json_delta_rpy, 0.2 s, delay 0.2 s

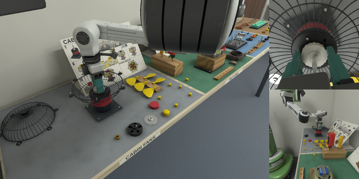R 749 -15 124, 0 0 -100, 98 -19 0, 46. Base. Camera 175 215 531, 65 -48 -59, -63 -78 -7

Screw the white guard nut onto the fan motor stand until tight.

{"arm": {"rotation": {"roll": 0.0, "pitch": 0.0, "yaw": -0.4}, "grip": 0.61}}
